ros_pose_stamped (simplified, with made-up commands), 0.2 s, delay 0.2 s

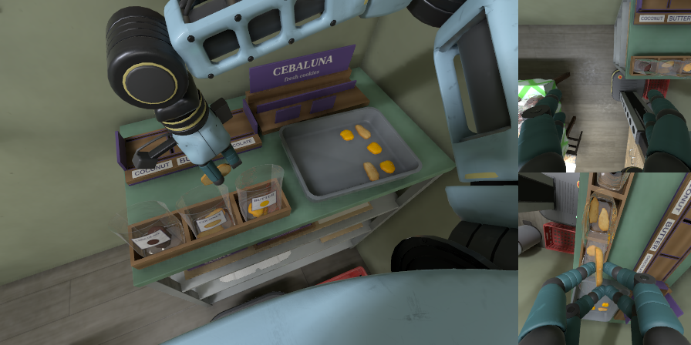R 369 -42 1067, 8 -21 -97, 96 26 2, 6, tips 19 -17 130, 19 5 130, -19 7 130, -19 -5 130. L 330 321 1220, 0 0 -100, 0 -100 0, 112, tips 19 66 131, 19 -66 131, -19 -66 131, -19 66 131. Base. Head -20 57. Camera 119 -22 1416, 50 -19 -84, -34 -94 0
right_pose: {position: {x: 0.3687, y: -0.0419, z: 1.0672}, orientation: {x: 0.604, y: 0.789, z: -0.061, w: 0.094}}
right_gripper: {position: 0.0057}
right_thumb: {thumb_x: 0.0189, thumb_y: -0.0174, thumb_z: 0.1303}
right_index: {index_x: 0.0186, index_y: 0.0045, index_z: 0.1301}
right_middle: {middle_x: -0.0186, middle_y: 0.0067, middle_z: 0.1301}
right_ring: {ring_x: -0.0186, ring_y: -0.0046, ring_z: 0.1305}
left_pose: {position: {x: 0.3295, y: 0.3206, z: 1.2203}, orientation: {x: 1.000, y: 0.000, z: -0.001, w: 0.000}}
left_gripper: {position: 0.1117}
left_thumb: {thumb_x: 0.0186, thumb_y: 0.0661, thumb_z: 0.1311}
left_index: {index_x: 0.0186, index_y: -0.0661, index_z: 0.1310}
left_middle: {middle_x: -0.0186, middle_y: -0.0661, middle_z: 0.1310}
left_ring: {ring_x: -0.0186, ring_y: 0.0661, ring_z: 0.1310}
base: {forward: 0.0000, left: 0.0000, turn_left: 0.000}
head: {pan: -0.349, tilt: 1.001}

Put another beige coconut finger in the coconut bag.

right_pose: {position: {x: 0.3529, y: -0.0062, z: 1.0366}, orientation: {x: 0.695, y: 0.708, z: -0.092, w: 0.092}}
right_gripper: {position: 0.0000}
right_thumb: {thumb_x: 0.0189, thumb_y: -0.0099, thumb_z: 0.1276}
right_index: {index_x: 0.0186, index_y: -0.0057, index_z: 0.1256}
right_middle: {middle_x: -0.0186, middle_y: -0.0047, middle_z: 0.1243}
right_ring: {ring_x: -0.0186, ring_y: 0.0069, ring_z: 0.1245}
left_pose: {position: {x: 0.3294, y: 0.3204, z: 1.2204}, orientation: {x: 1.000, y: 0.000, z: -0.001, w: 0.001}}
